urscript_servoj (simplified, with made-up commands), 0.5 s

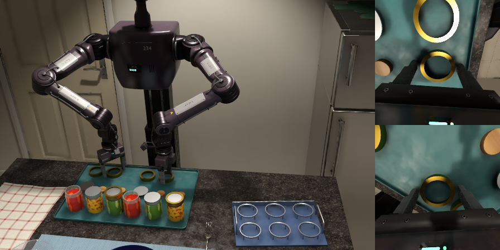R joints 79 31 -118 108 -60 -19 -61, 355 -114 22, 0 0 -100, 70 -71 0, 82. L joints 74 35 -111 106 -64 -21 62, 365 127 21, 0 0 -100, -99 11 0, 82. Torso joints 918. Base. Camera 1780 501 1101, -85 -16 -49, -16 99 -4
right: servoj([1.3778, 0.5493, -2.0571, 1.8765, -1.0442, -0.3298, -1.0707])
right: rq_move(65)
left: servoj([1.2923, 0.6171, -1.9401, 1.8501, -1.1119, -0.3638, 1.0769])
left: rq_move(65)
set_torso([0.918])
set_base([0.000, 0.000, 0.0000])

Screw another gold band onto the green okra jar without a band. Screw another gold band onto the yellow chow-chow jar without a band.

right: servoj([1.3722, 0.5466, -2.0568, 1.8693, -1.0416, -0.3308, -1.0668])
right: rq_move(116)
left: servoj([1.2865, 0.6156, -1.9423, 1.8416, -1.1054, -0.3652, 1.0688])
left: rq_move(116)
